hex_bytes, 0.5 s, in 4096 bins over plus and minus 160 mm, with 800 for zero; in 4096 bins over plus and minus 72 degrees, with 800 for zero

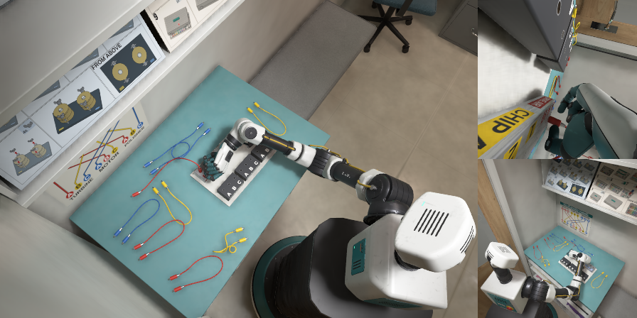R -75 1216 499, -88 47 -9, 11 1 -99, 13, tips 19 28 107, 17 67 108, 7 44 66, -10 42 58, -22 40 52. Base. Camera 1272, 5 91 41, 100 -5 0

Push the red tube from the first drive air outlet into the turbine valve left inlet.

6276463AB89C8CE8A5DBA7F380B7FC8037E37FF8007FA8338017F38327FC80782C800801801
